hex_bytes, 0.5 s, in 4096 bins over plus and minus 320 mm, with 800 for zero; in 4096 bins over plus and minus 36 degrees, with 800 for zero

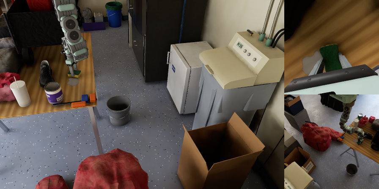R -555 1090 1606, 0 100 0, 21 0 98, 52. Base. Camera 1826, 0 64 77, 100 -1 0

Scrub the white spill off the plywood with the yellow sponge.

8026808377F37FB7F78A8800800800
